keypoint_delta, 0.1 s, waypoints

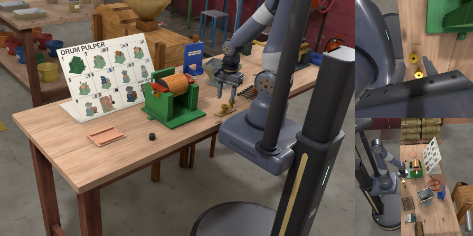R 247 690 1352, 0 100 0, -84 1 55, 48. Base. Camera 775, 3 51 86, 100 -6 0

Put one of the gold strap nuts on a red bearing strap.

R502519501500500499500500499 B500499500
